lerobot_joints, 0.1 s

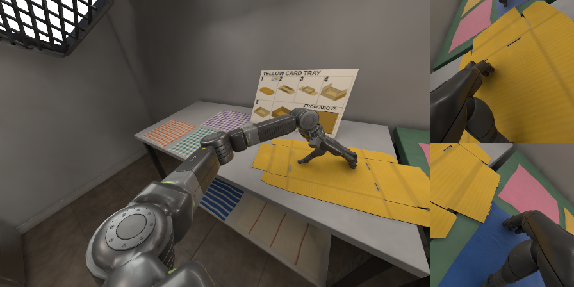R joints 96 32 -85 73 -108 57 -155, 682 -147 854, 1 0 -100, 94 34 1, 96, tips 15 -12 123, 21 106 124, 4 106 125, -13 107 122, -28 104 102. L joints 84 37 -66 69 88 -65 -26, 652 188 838, 1 -1 -100, -62 78 -1, 96, tips 15 36 106, 21 -129 107, 4 -131 108, -13 -131 105, -30 -124 85. Torso joints 182. Base. Head 55 30. Camera 130 74 1281, 41 71 -58, 81 -57 -14
{"right_j1.pos": 96.3, "right_j2.pos": 32.3, "right_j3.pos": -85.4, "right_j4.pos": 73.5, "right_j5.pos": -108.3, "right_j6.pos": 57.3, "right_j7.pos": -154.9, "right_grip.pos": 100, "right_thumb_x.pos": 15.0, "right_thumb_y.pos": -12.1, "right_thumb_z.pos": 123.1, "right_index_x.pos": 21.1, "right_index_y.pos": 105.6, "right_index_z.pos": 124.2, "right_middle_x.pos": 4.1, "right_middle_y.pos": 106.3, "right_middle_z.pos": 124.9, "right_ring_x.pos": -12.5, "right_ring_y.pos": 106.7, "right_ring_z.pos": 121.6, "right_little_x.pos": -28.1, "right_little_y.pos": 104.4, "right_little_z.pos": 102.2, "left_j1.pos": 84.1, "left_j2.pos": 37.1, "left_j3.pos": -65.6, "left_j4.pos": 69.5, "left_j5.pos": 88.4, "left_j6.pos": -64.6, "left_j7.pos": -25.6, "left_grip.pos": 100, "left_thumb_x.pos": 15.2, "left_thumb_y.pos": 36.5, "left_thumb_z.pos": 106.0, "left_index_x.pos": 21.0, "left_index_y.pos": -129.5, "left_index_z.pos": 107.1, "left_middle_x.pos": 3.7, "left_middle_y.pos": -130.9, "left_middle_z.pos": 108.0, "left_ring_x.pos": -12.7, "left_ring_y.pos": -130.6, "left_ring_z.pos": 104.6, "left_little_x.pos": -30.2, "left_little_y.pos": -123.7, "left_little_z.pos": 85.0, "t1.pos": 182.1, "forward.pos": 0.0, "left.pos": 0.0, "turn_left.pos": 0.0, "pan.pos": 55.0, "tilt.pos": 30.0}

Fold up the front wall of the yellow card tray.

{"right_j1.pos": 96.3, "right_j2.pos": 32.0, "right_j3.pos": -85.5, "right_j4.pos": 72.8, "right_j5.pos": -107.8, "right_j6.pos": 57.6, "right_j7.pos": -155.4, "right_grip.pos": 100, "right_thumb_x.pos": 14.9, "right_thumb_y.pos": -12.0, "right_thumb_z.pos": 123.1, "right_index_x.pos": 21.1, "right_index_y.pos": 105.6, "right_index_z.pos": 124.3, "right_middle_x.pos": 4.8, "right_middle_y.pos": 108.1, "right_middle_z.pos": 125.2, "right_ring_x.pos": -12.6, "right_ring_y.pos": 106.7, "right_ring_z.pos": 121.6, "right_little_x.pos": -28.2, "right_little_y.pos": 104.3, "right_little_z.pos": 102.2, "left_j1.pos": 83.9, "left_j2.pos": 36.9, "left_j3.pos": -65.4, "left_j4.pos": 68.9, "left_j5.pos": 88.8, "left_j6.pos": -64.6, "left_j7.pos": -25.9, "left_grip.pos": 100, "left_thumb_x.pos": 14.9, "left_thumb_y.pos": 36.5, "left_thumb_z.pos": 106.0, "left_index_x.pos": 20.9, "left_index_y.pos": -129.8, "left_index_z.pos": 107.8, "left_middle_x.pos": 4.1, "left_middle_y.pos": -130.2, "left_middle_z.pos": 108.7, "left_ring_x.pos": -12.6, "left_ring_y.pos": -129.9, "left_ring_z.pos": 104.9, "left_little_x.pos": -30.3, "left_little_y.pos": -125.1, "left_little_z.pos": 83.1, "t1.pos": 181.9, "forward.pos": 0.0, "left.pos": 0.0, "turn_left.pos": 0.0, "pan.pos": 54.9, "tilt.pos": 30.0}
